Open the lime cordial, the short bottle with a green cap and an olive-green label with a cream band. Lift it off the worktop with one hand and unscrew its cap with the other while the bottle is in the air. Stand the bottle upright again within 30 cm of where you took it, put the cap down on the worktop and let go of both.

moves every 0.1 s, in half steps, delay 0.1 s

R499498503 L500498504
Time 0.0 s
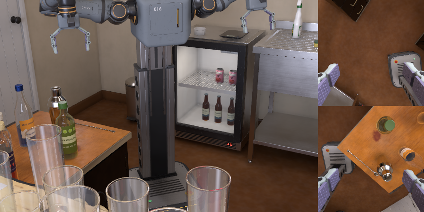C522 R416588630500600500405500470106e381554700 L606586689511596475402507484106e620543781

R499502503
R497512499500504504500
R494532492497512511500
R486556482493520517500 L501500502
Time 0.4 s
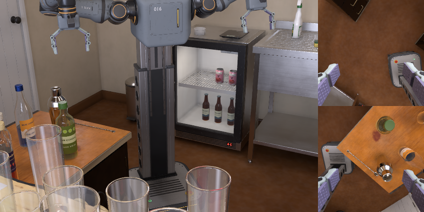C522 R415590630499600500404499471106e381554700 L606586689511596475402507484106e620543781

R482582475490528524500
R480604470486534528500
R478622467479540534500
R480634467470542534500e502562483
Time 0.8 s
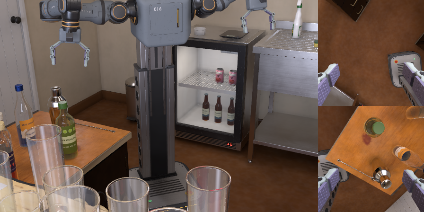C522 R413603625486599496402485487106e381561697 L606586689511596476402507484106e619543781

R485638472462544534500e502574492 Le502502499
R490638478452542530500e502588499
R498632483445540525500e502590512
R509622491440536516500e502590521
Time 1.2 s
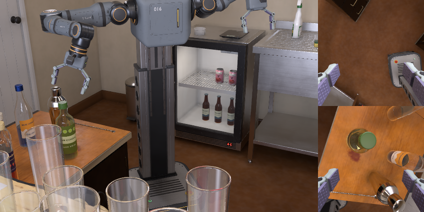C522 R410626620465592483407467516106e381572695 L606586689511596475402507484106e619543781

R518606500438530508500e503586530
R525590509436526500500e502580538
R531574515438522494500
R534556521442520488500
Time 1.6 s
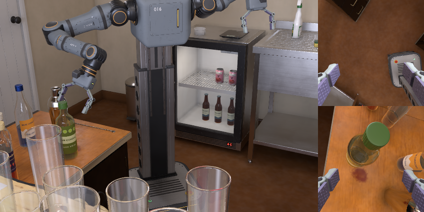C522 R412643620455580461414472542106e382586699 L606586689511596476402507484106e619543781

R533540523450516486500
R530528522458512484500
R524518519467508486500
R517510516476506490500
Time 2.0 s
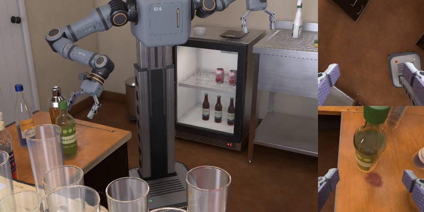C522 R417650623456570444417492555106e382595707 L606586689511596475402507484106e619543781

hold
hold
R499498503497500499500
hold
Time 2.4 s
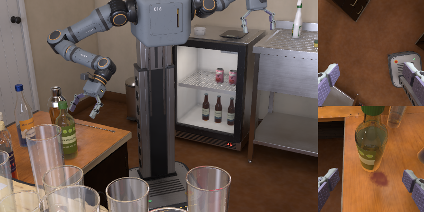C522 R419651624457567439418500557106e383598711 L606586689511596475402507484106e619543781

R499498503
hold
hold
hold
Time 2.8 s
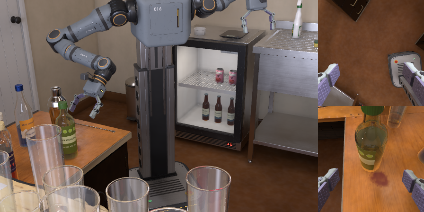C522 R419652624458567439418500557106e382597710 L606586689511596475402507484106e619543781

hold
R499496503
hold
hold
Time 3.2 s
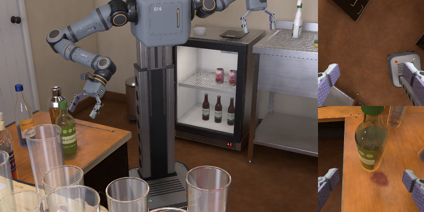C522 R419651624458567439418500557106e382596710 L606586689511596475402507484106e619543781

hold
R491508491495500503500
R479520477490500507500
R466536457485500510500
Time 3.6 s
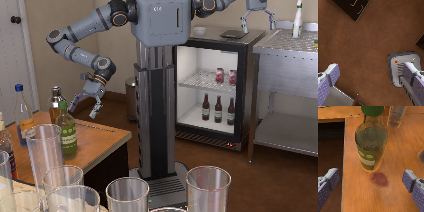C522 R419652623457566438418500557106e382597711 L606586689511596475402507484106e619543781

R456544444482500512500
R455548440482500512500
R457546441483498511500
R461540448485498510500
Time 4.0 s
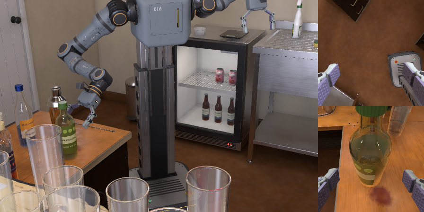C522 R412659614453558433418500557106e391614718 L606586689511596475402507484106e619543781

R467532454489498508500
R472524465490500507500
R481518474
R490510485
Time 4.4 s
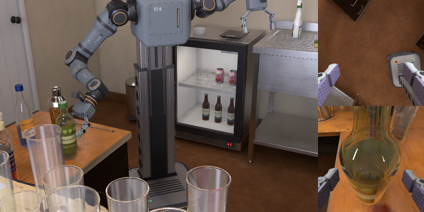C522 R406665606451551430418500557106e399624719 L606586689511596475402507484106e619543781

R494504494
hold
R498498501498500501460
R498498501500500500460
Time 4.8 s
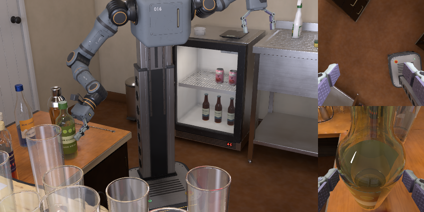C522 R406666605451550429418500557106e400624719 L606586689511596475402507484106e619543781

R498498501500500500460
hold
R499498503500500500460
R499498503500500500460
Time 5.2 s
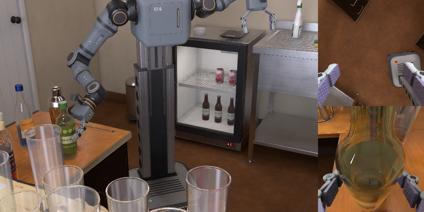C522 R406666605451550429418500557083e400624719 L606586689511596475402507484106e619543781

R501498502500500500460
R499498503500500500490
R499498503500500500490
R499498503500500500490
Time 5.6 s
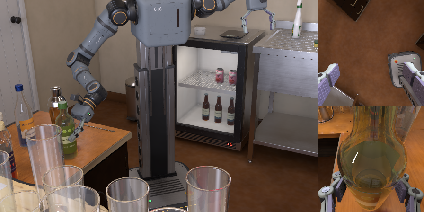C522 R406666605451550429418500557069e400624719 L606586689511596475402507484106e619543781

R499496503
R499486503
R499470503
R498448501
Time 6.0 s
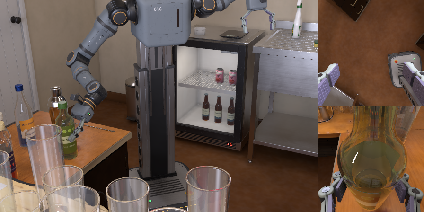C522 R405665605451551429418500557069e400624719 L606586689511596476402507484106e619543781

R500434500
R501434502
R502442504498500501500
R502460504
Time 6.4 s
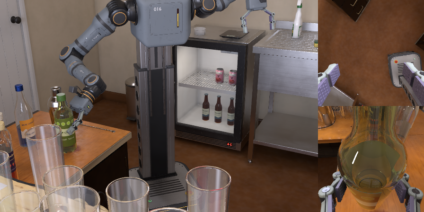C522 R405656605451551429418500557069e394617716 L606586689511596475402507484106e619543781

hold
hold
hold
hold
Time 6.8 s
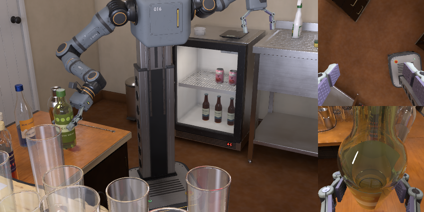C522 R405653605451550429418500557069e391613714 L606586689511596475402507484106e619543781

R520492494501492502500 L499506494496500505500
R541488487500484504500 L497514481490502510495
R573482475501472506500 L495526462484502517500e545624460
R599478465502462508500 L495534444480502522489e545672440
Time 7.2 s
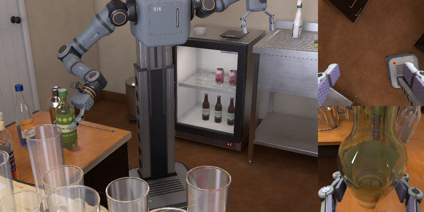C522 R409653604454550427415498553069e392615714 L605587687508596473401504485106e621547780

R617474460501454511500 L494540429477500526500e529700410
R624474456502452512500 L484540415476500527490
R627476457500450513500 L476538404477500528500
R627476457500450513500 L467538395478500527494
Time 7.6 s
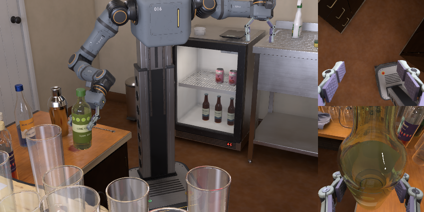C522 R427650597469549419405492531069e403626715 L604593675494592461402488486090e627577767

R628476459499450512500 L460534387480498526500
R630476460499450512500 L456532383482498526493
R634476462498450513500 L452526380485498524500
R637476463498450513500 L449522380487498523494
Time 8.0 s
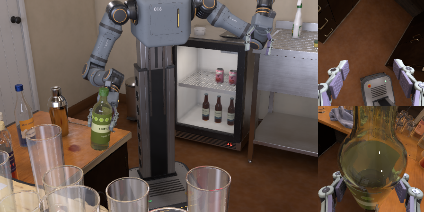C522 R447647590488548413401484505069e418636712 L598599656480585451405471488078e617606743

R638478465498450513500 L447516379492496518500
R640478464498448513500 L443512381495496516494
R640478466496448514500 L438506384498496513500
R640478466496448514500 L433500386501496511494
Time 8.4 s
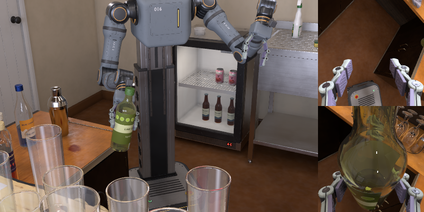C522 R469644583508547412405476478069e436640708 L590602636471581448409460488068e598617721

R642478469496450514500 L426494390505496509500
R642478472496450514500 L421490395506496508494
R640478473494450514500 L417486399509496504500
R641478475494448514500 L414484403513498502500
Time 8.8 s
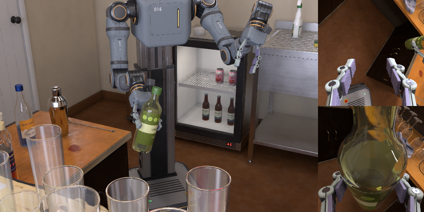C522 R492642577528547416417468454069e451640701 L578602617467581451412455485057e580613703

R640478478494450514500 L410480408514498501500
R636478479496450514500 L406478412515498499500
R627480482496454514500 L402478418515496499500
R613480487495458512500 L402478423516496496500
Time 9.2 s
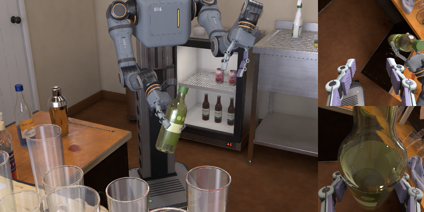C522 R515640572546548425436460435069e463635692 L563600602467584458413455480057e567601691

R589484493496468509500 L408478434513496495500
R564484497497476506500 L417480447509496495500
R538488500 L435484462505494497500
R518490504499492503500 L453488475
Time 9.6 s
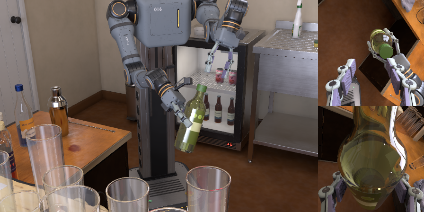C522 R529638570556549433451455426069e471629684 L548597590469588465412459475057e558584684

L473490487502496499500
hold
hold
hold
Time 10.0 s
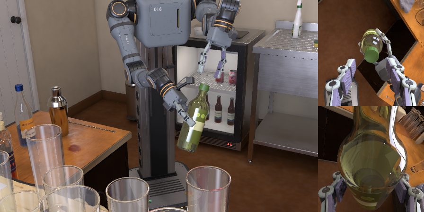C522 R530638570557550435453455424069e472627683 L543596587470589466412460473057e556576683

hold
R499494503
hold
hold
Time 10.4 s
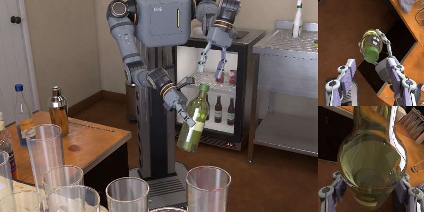C522 R530638570557550435453455424069e472627683 L543596587470589466412460473057e556576683

L500496509
L501496511
hold
hold
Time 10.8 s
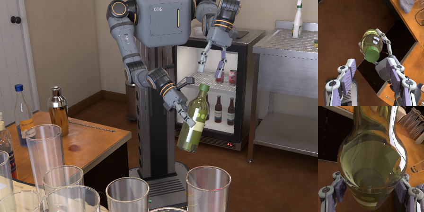C522 R530638570557550435453455424069e472627683 L543596587470589466412460473057e556576683

L500498509
hold
hold
L493512499
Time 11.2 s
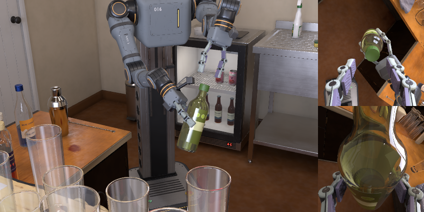C522 R530638570557550435453455424069e472627683 L543596588470589466412460473057e556577683

L485528492
L478546484
L477552483
L481546485
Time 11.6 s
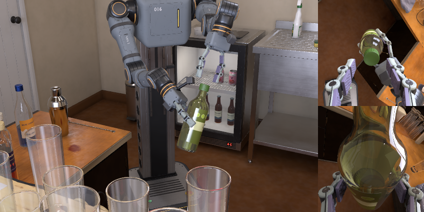C522 R530638570557550435453455424069e472627683 L541601586470589466412460472057e555577683

L486536491
hold
L497508504
hold
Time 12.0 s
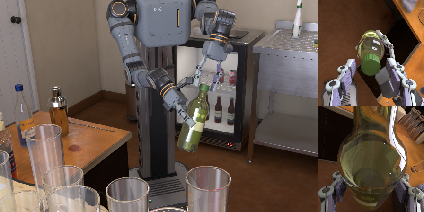C522 R530638570557550435453455424069e472627683 L539607583470589466412460473057e554575682

L499500507498500501460
L499498507498500501460
L499498507500500500460
L500496509500500500460
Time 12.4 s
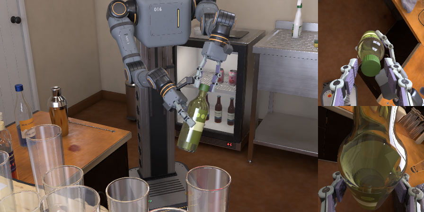C522 R530638570557550435453455424069e472627683 L539607583470589466413460473043e554575683

L500496509500500500463
hold
hold
hold
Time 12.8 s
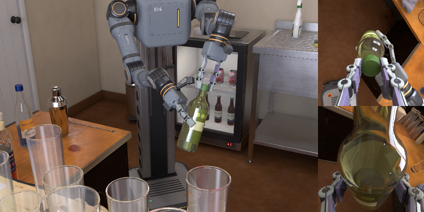C522 R530638570557550435453455424069e472627683 L539607583470589466413460473032e554575683

L499496507500498500500
L499496507505486504500
L499496507508470511500
L501496506516448521500
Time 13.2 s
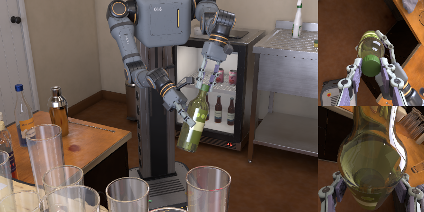C522 R530638570558550436453455424069e471627683 L539607583470589466413460470032e554574682

L502496508525424530500
L502496508531400538500
L502496508538382546500
L500496509542372548500
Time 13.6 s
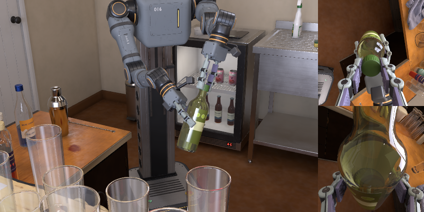C522 R530638570557551435453455424069e471627682 L539607583470589466441455433032e554574682

L500496509544370549500
L500496509545368551500
L500496509543368552500
L500496509543368552500
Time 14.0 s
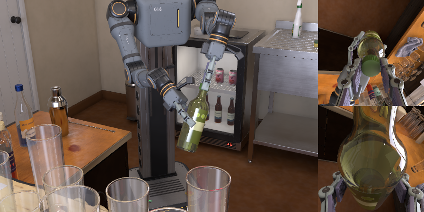C522 R530638570557550435452455424069e472627683 L539607583470589466514469406032e554574682

L500496509543368552500
L500496509545368551500
L500496509543368552500
L500496509543368552500
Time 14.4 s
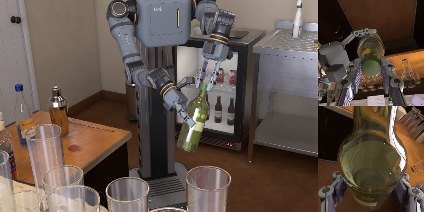C522 R530638570557550435452455424069e472627683 L539607583471589466579503439032e554574682

L500496509543368552500
L500496509543370552500
L500496509543370552500
L500496509543368552500
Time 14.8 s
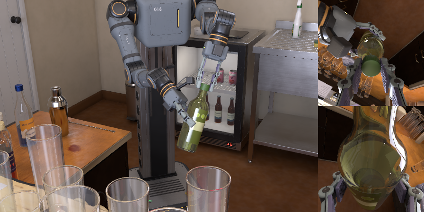C522 R530638570557550435453455424069e472627683 L539607583471589466593535512032e554574682

L500496509543368552500
L500496509543368552500
L500496509542368553500
L500496509542368553500
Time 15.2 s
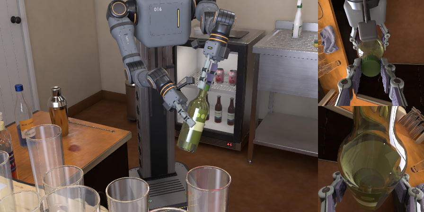C522 R530638570557550435453455424069e472627683 L539607583471589466546544577032e554574682

L499496507543368552500
L499496507543368552500
L499496507543368552500
L499496507541368551500
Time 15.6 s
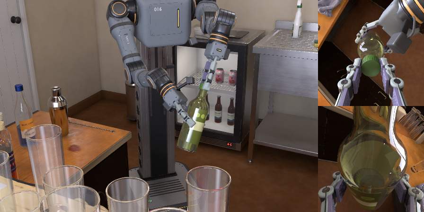C522 R530638570557550435453455424069e472627683 L539607583470589467470524592032e554573682

L500496509540374549500
L504492512530408534500
L505486513518448520500
L505486513
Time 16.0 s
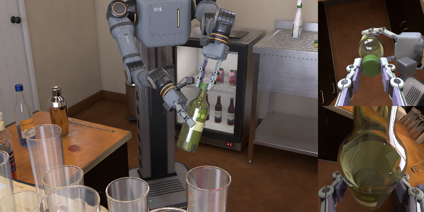C522 R530638570557550435453455424069e472627683 L539606583470589466417493555032e554575683

hold
R500494504 L500494509
hold
hold
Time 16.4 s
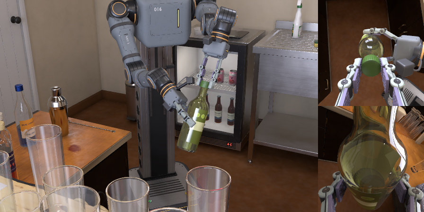C522 R530638570557550435453455424069e472627683 L540605584470589466415492553032e554576683

hold
hold
hold
L500496509
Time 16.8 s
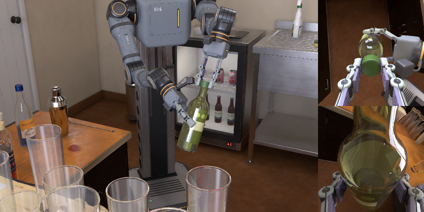C522 R530638570557550435453455424069e472627683 L540605584470589466415492553032e554575683

hold
hold
hold
L507476517
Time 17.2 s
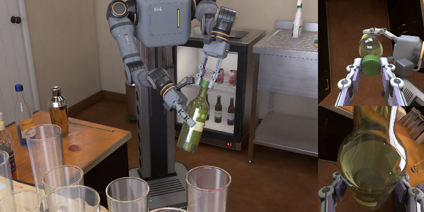C522 R530638570557550435453455424069e472627683 L540605584470589466415492553032e554576683

R496494505 L513458525498500501500
R483496507499506498500 L516446530497504506500
R464498510500512496500 L514456531492510515500
R440502514501522493500 L507482526488516524500
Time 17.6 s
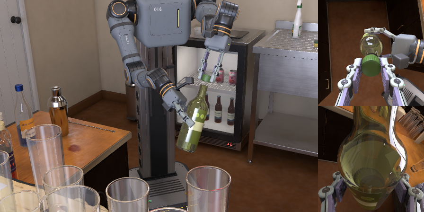C522 R529638570556550434451455425069e471628683 L541599586468588465416491553032e555578683

R416506517502530490500 L500510521483520532500
R394510522503536489500 L494530519479522536500
R380512526502542487500 L492538520476522540500
R370512528504546486500 L493540524474522541500
